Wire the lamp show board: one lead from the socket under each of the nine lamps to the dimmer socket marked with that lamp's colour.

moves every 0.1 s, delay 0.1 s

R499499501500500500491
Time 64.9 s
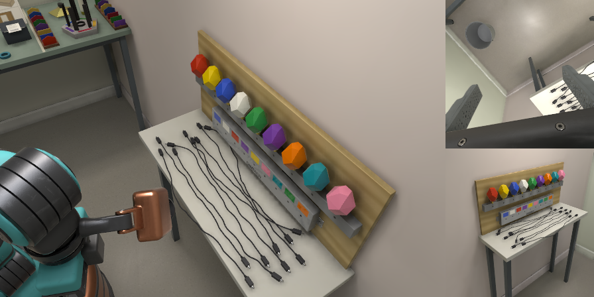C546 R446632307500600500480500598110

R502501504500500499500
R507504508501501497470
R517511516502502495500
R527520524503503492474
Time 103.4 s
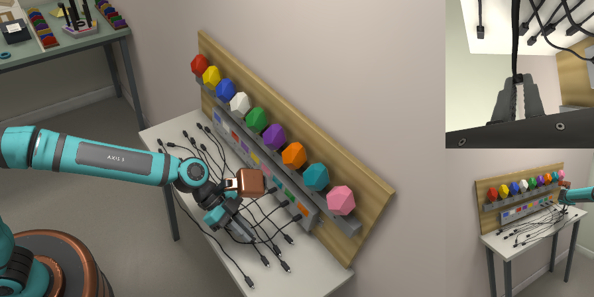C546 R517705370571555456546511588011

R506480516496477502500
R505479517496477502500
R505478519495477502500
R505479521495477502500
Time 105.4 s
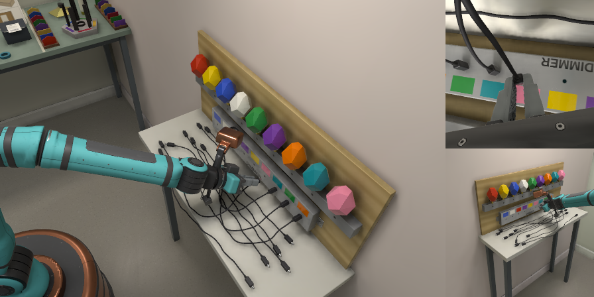C546 R523712423581549532449534579011

hold
R499498501
hold
R499499500
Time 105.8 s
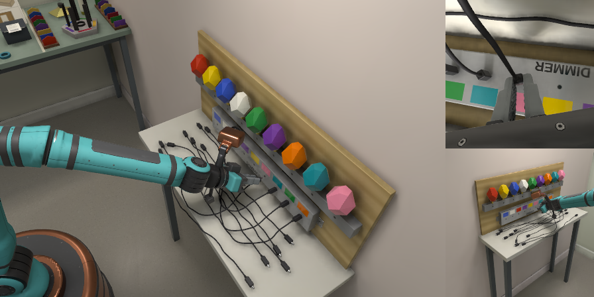C546 R524714426581549533448534578011

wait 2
R502498501
R504497503
R506498504
R506498504
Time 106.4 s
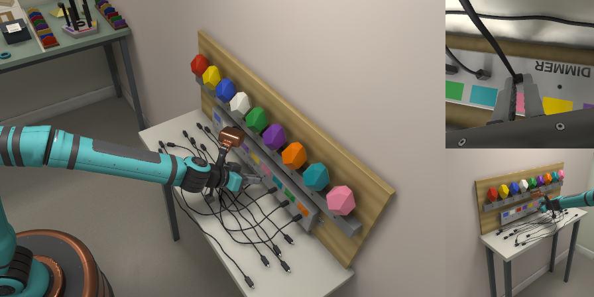C546 R525713426581549533448534578011

R507499505
R507499505
R510499506501500499500
R512499507501500498500
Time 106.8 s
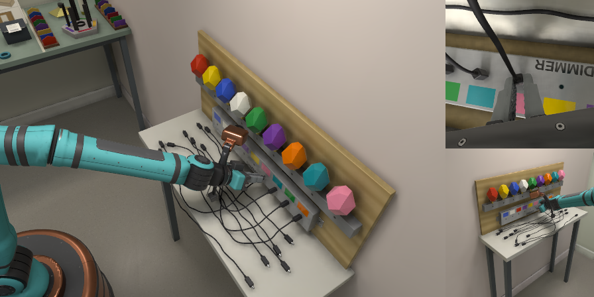C546 R527714428581549532448534578011

R512499507
hold
hold
hold
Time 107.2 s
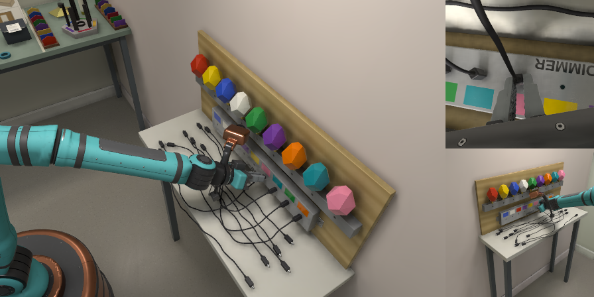C546 R528714428581548533448534578011

R504499502
R500498500500500500500
hold
R500498500500500500511
hold
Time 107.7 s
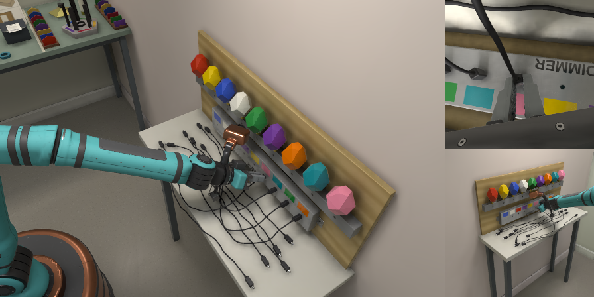C546 R528714428581548532448534578011

hold
hold
R497497499
R494495498
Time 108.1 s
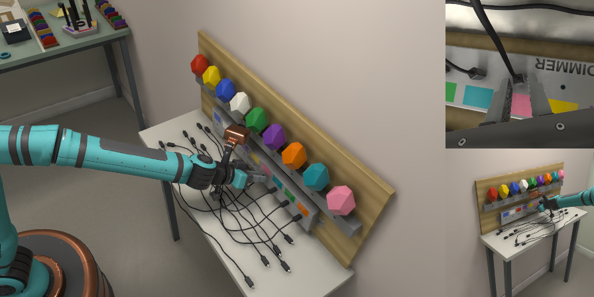C546 R528714429581548533448534578022

R489493496
R483488495500497501500
R479486495501494502500
R479487499502488503500
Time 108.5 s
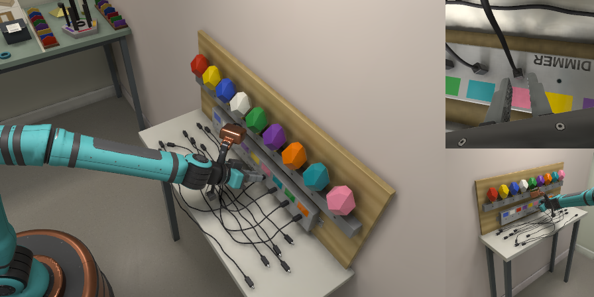C546 R524711427581549534447534578022

R478489505502484504500
R474493513502480506500
R467495522502478507500
R457497530501477507500
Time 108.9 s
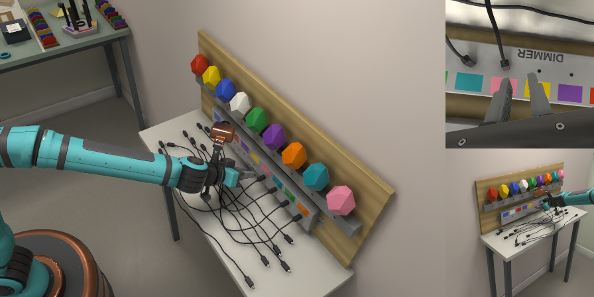C546 R516708429570552550431529566022

R450499535501477507497
R444502539500477508500
R442505541500477508500
R440507542500476508500
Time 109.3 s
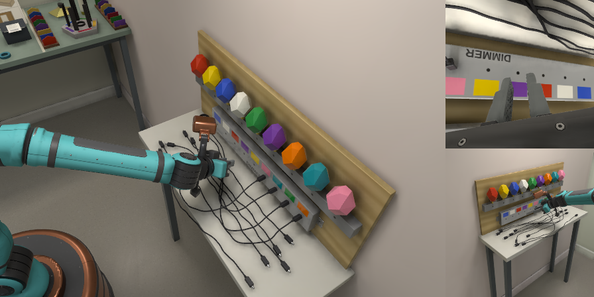C546 R499708441549556566414522545019

R439509540500476507500
R439510539500476507500
R440510539500476507500
R440511538500476507500
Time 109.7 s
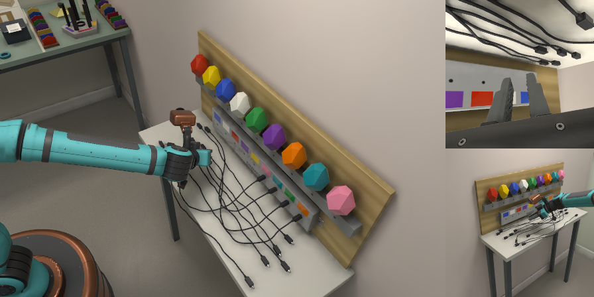C546 R478711455525560576403515520019

R441511537499476507500
R441510535499476507500
R442510533499476507500
R444511532499477506500
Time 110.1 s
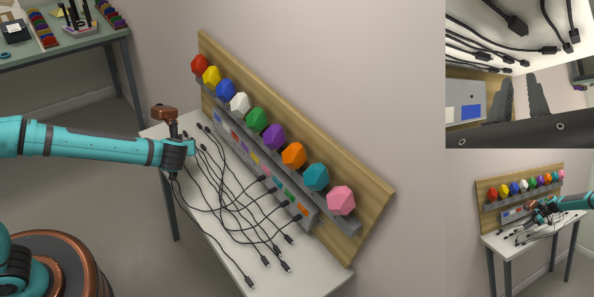C546 R461715466501562579400508495019

R448512529499479506500
R459510523499483505500
R471508516500488504500
R484504509500493502500
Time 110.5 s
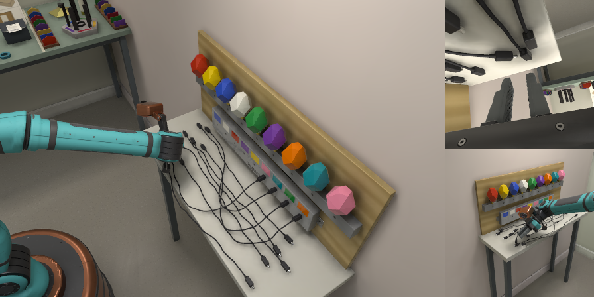C546 R442720476476562575405501469019

hold
hold
hold
hold
R499501500500497500497
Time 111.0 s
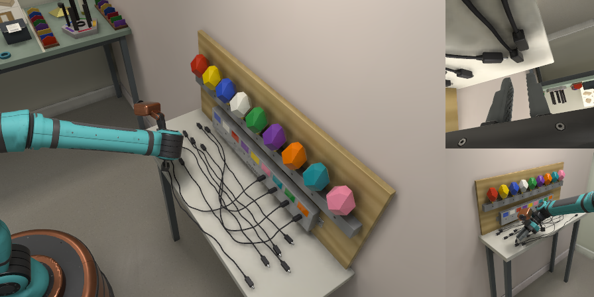C546 R439721478472562574406500465019

R498505501500494500500
R498510502500488500500
R497514503500485500500
R497516503500484500500
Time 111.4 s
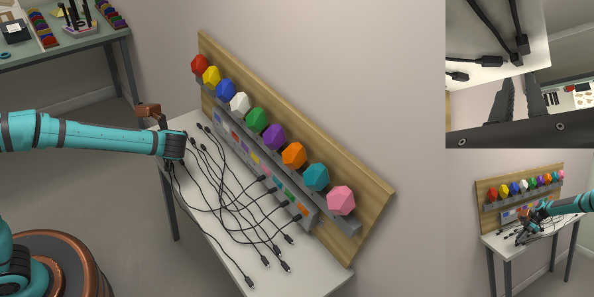C546 R439722478468562572409500459016

R497515503500487500500
R498512502500491500500
R498508501
hold
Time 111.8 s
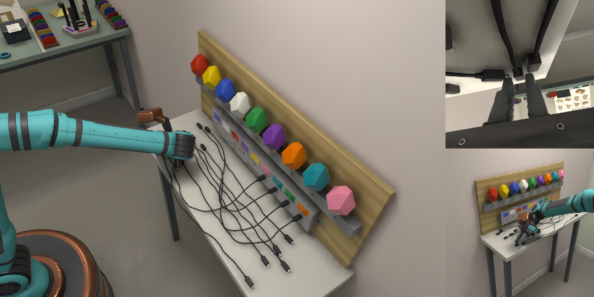C546 R438728480456562565417500444016

R499503500500500500484
hold
hold
hold
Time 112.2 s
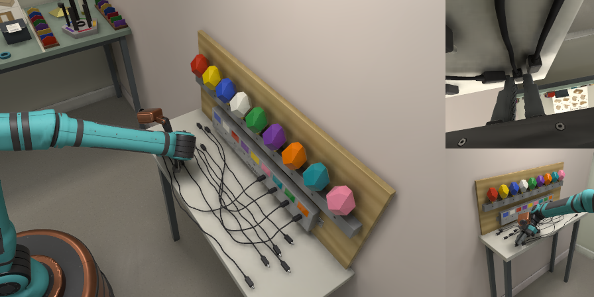C546 R438728480456562565418501443011

hold
R500497499
R500490498
R502474496500501500500
R506459493500503500500
R514452486500507500500
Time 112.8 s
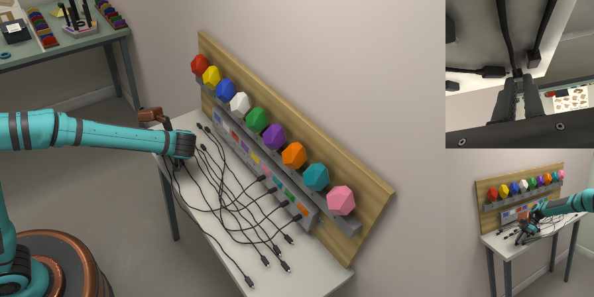C546 R438726479456562565417500444011

R523453478500511500500
R534463468500516500500
R542474460500519500500
R547484455500521500500
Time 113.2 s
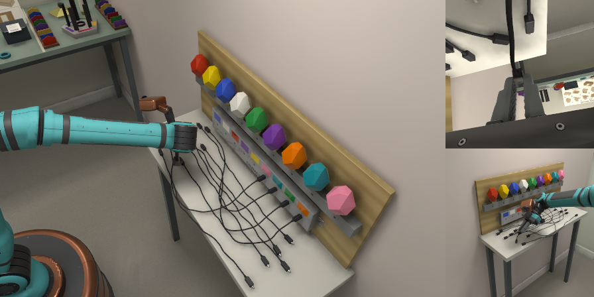C546 R444712474461562569413500451011

R549490453500521499500
R550494452500521499500
R550495451500521499500
R551494450500521499500
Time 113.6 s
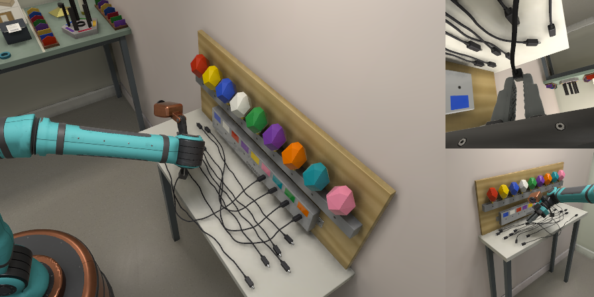C546 R463706457481562576403500476011

R550492450500520499500
R550491450500520500500
R549490450500519500500
R549489450500519499500
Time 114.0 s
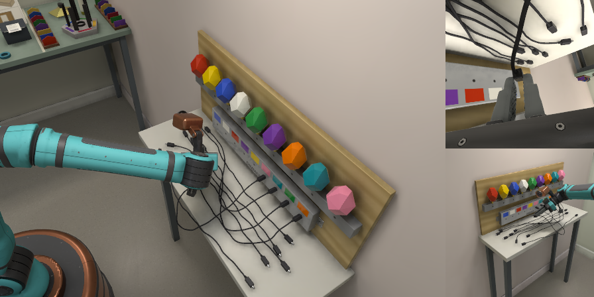C546 R481704440500561579400500500011

R549489450499519499500
R549487450499519499500
R549486450500518499500
R549486450500518499500
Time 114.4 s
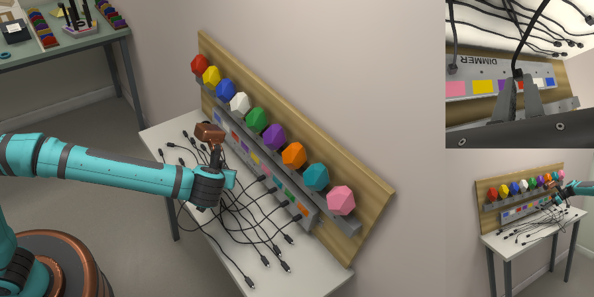C546 R498700423518562577403500523011

R549486451500518499500
R549485451499519500500
R550485451499519500500
R550484452500519499500
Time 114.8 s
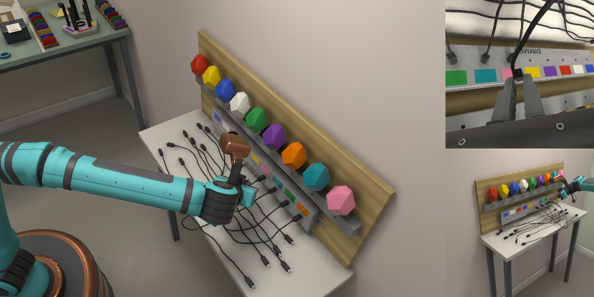C546 R516695406534562571410500543011

R550484452500519499500
R550483452500519499500
R550483452499519499500
R550482452499519499500
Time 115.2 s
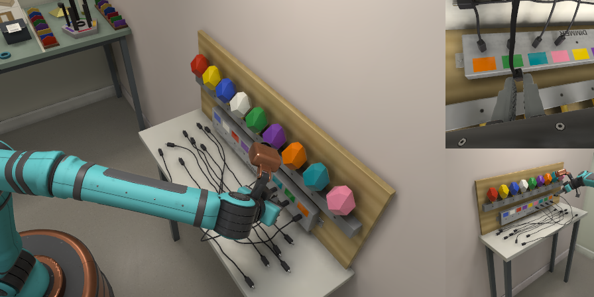C546 R534690389548562562421499562011

R550483454499519499500
R548484459500518499500
R544486468500515499500
R533490480500511499500
